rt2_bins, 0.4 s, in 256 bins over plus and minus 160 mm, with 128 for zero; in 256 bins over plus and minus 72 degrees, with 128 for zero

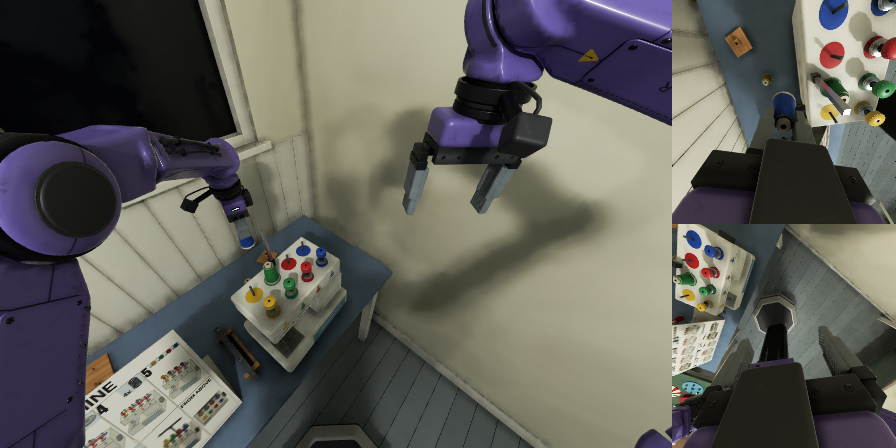R 388 -169 1320, 0 0 -100, 0 -100 0, 94. L 584 245 1082, -1 0 -100, -86 -51 0, 28. Base. Camera 133 -2 1520, 73 -2 -68, -3 -100 0

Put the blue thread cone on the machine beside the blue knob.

0 128 128 128 128 128 128 0 144 54 123 128 128 134 206 128 128 128
